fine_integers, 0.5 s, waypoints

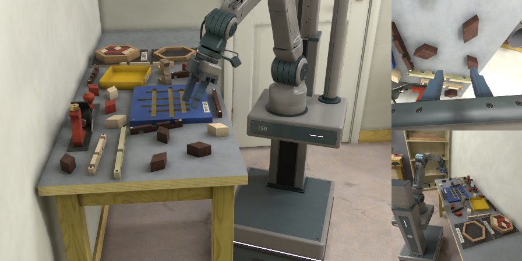R 609 -187 154, 31 -30 -90, 70 71 0, 45. Base. Camera 1702 238 648, -84 -31 -45, -34 94 -2
60940,-18668,15443,10302,25211,-2284,4514,0,0,0

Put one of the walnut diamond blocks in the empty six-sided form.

72758,-23164,8400,10223,24927,-2383,4514,-4,0,-5
